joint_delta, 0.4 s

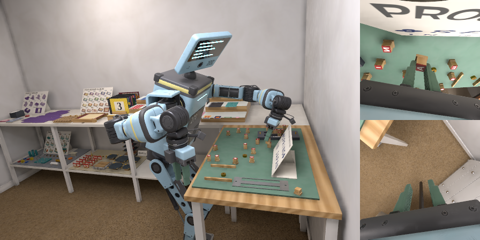R joints 107 103 -71 92 -88 104 -70, 293 -664 212, 0 1 -100, 86 -50 0, 36. L joints 103 9 -83 67 -80 98 -130, 500 10 95, -34 -9 -93, -13 -98 14, 19. Torso joints 446. Base. Camera 619 -1317 633, -41 87 -29, 91 39 -11

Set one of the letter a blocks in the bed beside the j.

R500502500501500499499500 L500500500503500500503481 B527561585
